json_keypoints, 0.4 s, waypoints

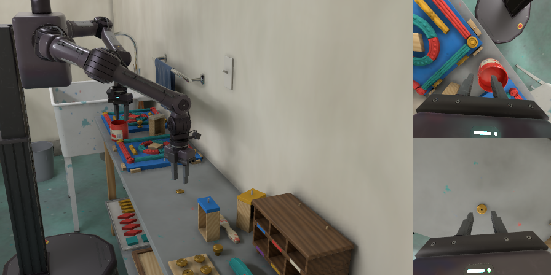R 465 -467 55, 0 0 -100, 53 -85 0, 41. L 352 138 120, 0 0 -100, -72 69 0, 40. Base. Camera 89 -1805 719, 32 88 -34, 94 -33 0
{"right": {"points": [464.7, -466.8, 175.1, 449.0, -441.5, 55.0, 480.9, -492.9, 55.3]}, "left": {"points": [351.5, 137.9, 240.2, 330.1, 158.5, 120.1, 373.6, 116.9, 120.3]}, "base": [0.0, 0.0, 0.000]}

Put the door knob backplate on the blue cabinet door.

{"right": {"points": [465.8, -465.8, 133.1, 460.5, -457.5, 13.1, 471.3, -475.0, 13.2]}, "left": {"points": [351.7, 138.1, 240.1, 330.2, 158.5, 120.0, 373.8, 116.9, 120.3]}}
